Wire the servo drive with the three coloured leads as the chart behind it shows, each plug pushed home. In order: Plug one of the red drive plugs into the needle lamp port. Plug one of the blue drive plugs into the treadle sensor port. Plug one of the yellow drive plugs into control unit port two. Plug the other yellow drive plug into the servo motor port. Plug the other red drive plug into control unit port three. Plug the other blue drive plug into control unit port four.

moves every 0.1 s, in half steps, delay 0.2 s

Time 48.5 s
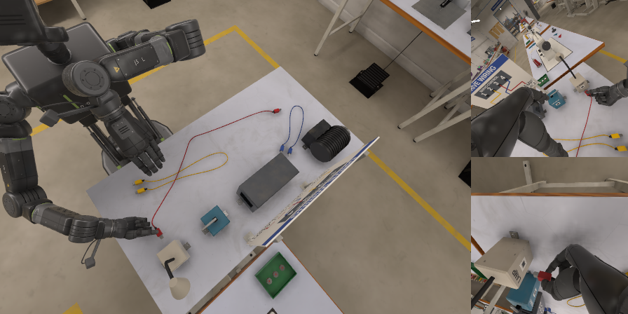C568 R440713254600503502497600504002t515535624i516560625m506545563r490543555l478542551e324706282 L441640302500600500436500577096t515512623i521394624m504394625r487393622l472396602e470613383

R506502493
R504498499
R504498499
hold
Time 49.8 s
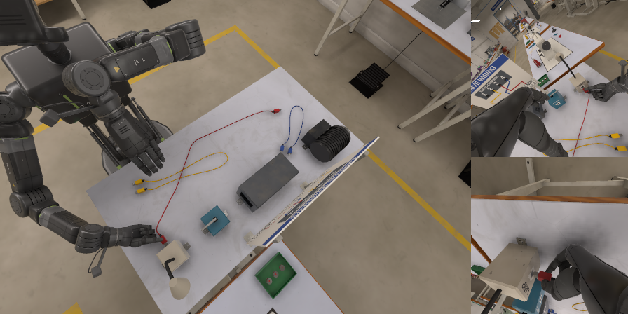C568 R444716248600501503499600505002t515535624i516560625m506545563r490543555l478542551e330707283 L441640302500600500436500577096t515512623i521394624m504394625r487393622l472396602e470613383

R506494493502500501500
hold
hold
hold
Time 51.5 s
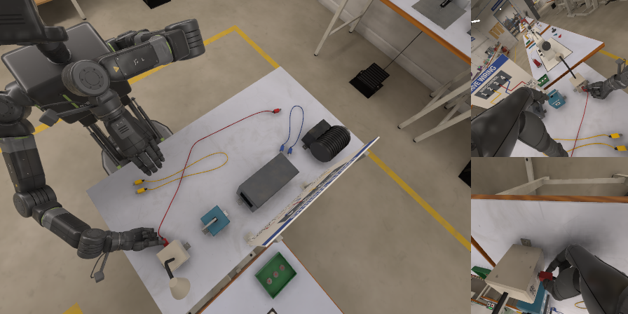C568 R446716245600500503500600508000t513537623i516560625m507545562r490543556l478542551e333706282 L441640302500600500436500577096t515512623i521394624m504394625r487393622l472396602e470613383

R513486491501502498500t509531484i507466483
R510488492
R508488494501500498500
hold
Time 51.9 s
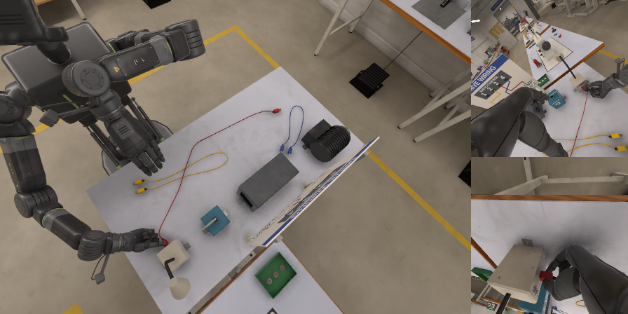C568 R447715244600501503499599510000t513538623i515561625m507545562r490543556l478542551e335705282 L441640302500600500436500577096t515512623i521394624m504394625r487393622l472396602e470614383

R510488494499502498500
hold
hold
E509498
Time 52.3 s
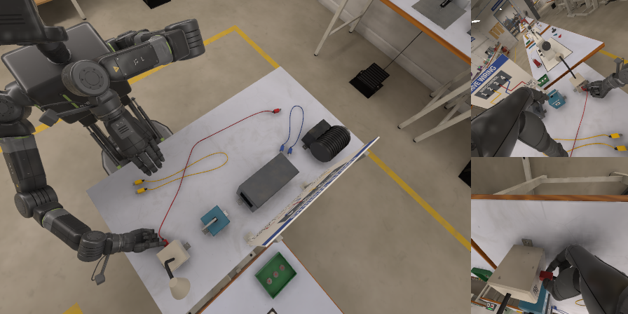C568 R447715244600501503499599511000t513538623i515561625m507545562r490543556l478542551e335705282 L441640302500600500436500577096t515512623i521394624m504394625r487393622l472396602e470613383

E532492
E565484
Rt509530485 E593477
E605474
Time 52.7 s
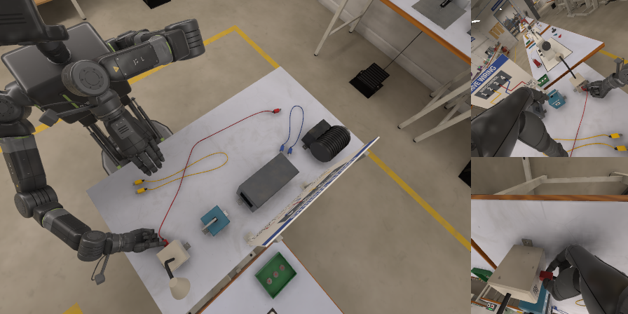C568 R447715244600501503499599511000t513538623i515561625m507545562r490543556l478542551e335705282 L441640302500600500436500577096t515512623i521394624m504394625r487393622l472396602e470614383

E597477
E570483
hold
hold
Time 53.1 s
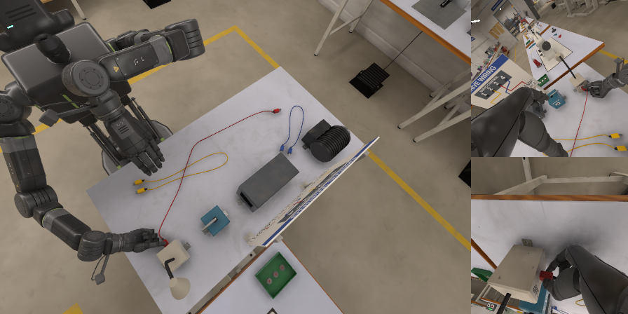C568 R447715244600501503499599511000t513538623i515561625m507545562r490543556l478542551e335705282 L441640302500600500436500577096t515512623i521394624m504394625r487393622l472396602e470614383

hold
Rt510530485
hold
hold
hold
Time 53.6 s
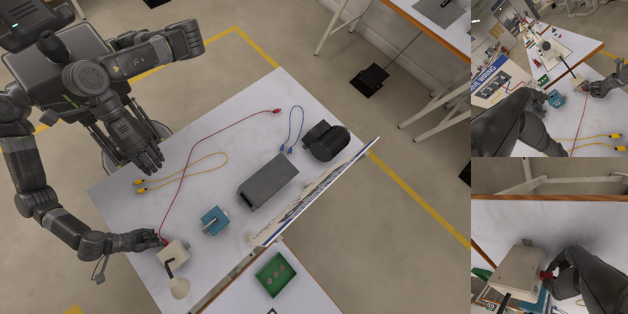C568 R447715244600501503499599511000t513538623i515561625m507545562r490543556l478542551e335705282 L441640302500600500436500577096t515512623i521394624m504394625r487393622l472396602e470614383

Lm500502500
Li498500500m500519499r500511501l500502501
Li496500500m500544485r500542494l502524507
Li495500500m502555462r502563467l506554496
Lm502541456r503551448l507561468
Li498500500m502518469l505539455
Rt511530485 Ll501511465
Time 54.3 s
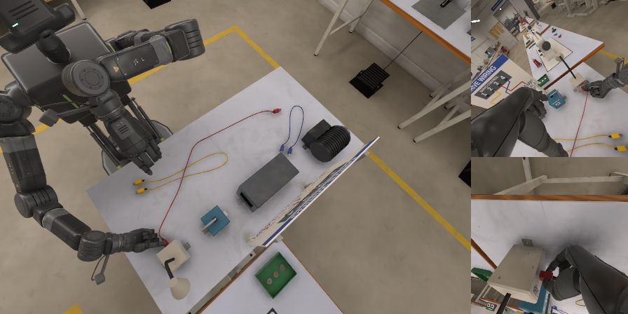C568 R447715244600501503499599511000t513538623i515561625m507545562r490543556l478542551e335705282 L441640302500600500436500577076t515512623i517395624m505447599r488450603l476437606e470614383

Lm500501494l500499484
Rt510528486i507467483 Li500501500m500500495r500499495l500499494
R507492496497502497500t505514495i503483494 L512504508499498501500t500494501i500506501
R504494499493500498500t499500500i500500501 L530512516497496503500t500489501i500511501
